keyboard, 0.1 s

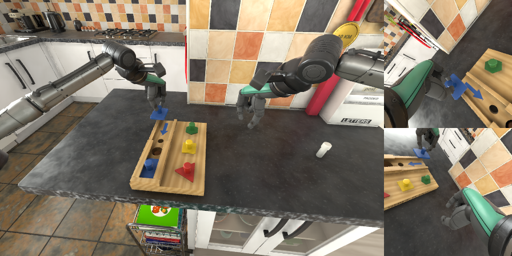R 157 275 369, 0 100 0, -40 0 92, 15, tips 15 26 124, 15 68 125, 6 43 74, -10 40 66, -21 39 60. L -117 310 498, 0 100 -1, -43 -1 -90, 7, tips 16 -31 124, 16 -61 125, 6 -44 63, -10 -42 56, -22 -42 51. Base. Camera 414, 1 64 77, 100 -1 0

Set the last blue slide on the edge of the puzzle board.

L> d7 f4 w12 x7
